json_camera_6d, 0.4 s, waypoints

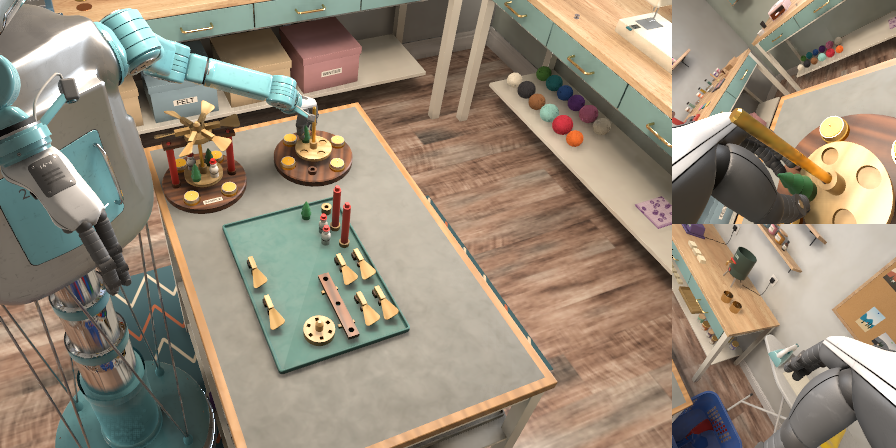R -292 33 766, -4 69 73, 71 54 -46, 96, tips 15 -12 123, 21 106 124, 4 106 125. L -85 -261 1781, -3 67 75, -41 67 -62, 31, tips 15 -24 124, 24 -70 126, 7 -69 126. Base. Camera 1208, 4 -68 -73
{"right": {"position": [-0.292, 0.033, 0.766], "rotation": [0.708, -0.493, 0.506, 0.705, 0.536, -0.464], "gripper": 0.096, "thumb": [0.015, -0.012, 0.123], "index": [0.021, 0.106, 0.124], "middle": [0.004, 0.106, 0.125]}, "left": {"position": [-0.085, -0.261, 1.781], "rotation": [0.911, 0.327, -0.251, -0.411, 0.671, -0.618], "gripper": 0.031, "thumb": [0.015, -0.024, 0.124], "index": [0.024, -0.070, 0.126], "middle": [0.007, -0.069, 0.126]}, "base": [0.000, 0.000, 0.000]}

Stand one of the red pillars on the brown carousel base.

{"right": {"position": [-0.292, 0.033, 0.766], "rotation": [0.708, -0.493, 0.506, 0.705, 0.536, -0.464], "gripper": 0.096, "thumb": [0.015, -0.012, 0.123], "index": [0.021, 0.106, 0.124], "middle": [0.004, 0.106, 0.125]}, "left": {"position": [-0.073, -0.330, 1.677], "rotation": [0.905, 0.334, -0.261, -0.423, 0.661, -0.620], "gripper": 0.031, "thumb": [0.016, -0.024, 0.124], "index": [0.024, -0.069, 0.126], "middle": [0.007, -0.070, 0.126]}, "base": [0.000, 0.000, 0.000]}
